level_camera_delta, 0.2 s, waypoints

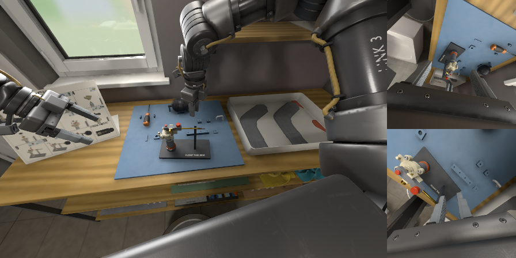R 3 356 400, 0 100 2, 46 -1 89, 25. L -317 300 259, 54 83 16, -28 0 96, 87. Base. Head -16 50. Camera 1401, 0 76 65, 100 0 0

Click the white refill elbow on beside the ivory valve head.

R541517536500486500500 L499500499 B500500500
